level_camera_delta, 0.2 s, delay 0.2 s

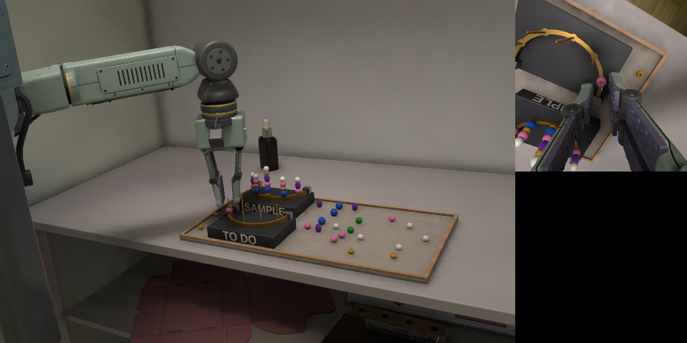R -83 358 958, 0 100 0, -100 0 5, 17. Base. Camera 431, -3 32 95, 100 8 0

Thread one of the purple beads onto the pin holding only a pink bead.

R523473493500482500500 B500500500
